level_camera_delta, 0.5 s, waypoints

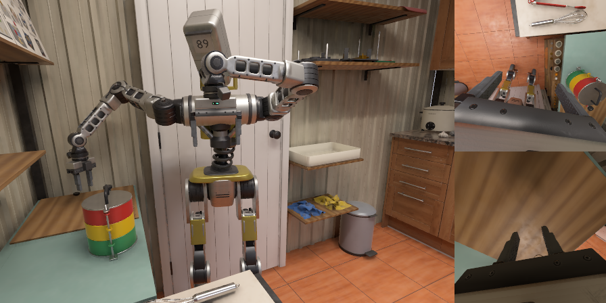R -649 397 1068, 0 100 0, 33 0 94, 46. L -34 139 706, 0 100 0, -100 0 -9, 110. Base. Camera 503, -1 23 97, 100 3 0

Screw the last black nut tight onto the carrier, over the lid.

R374567626501460500500 L500500500 B500500500
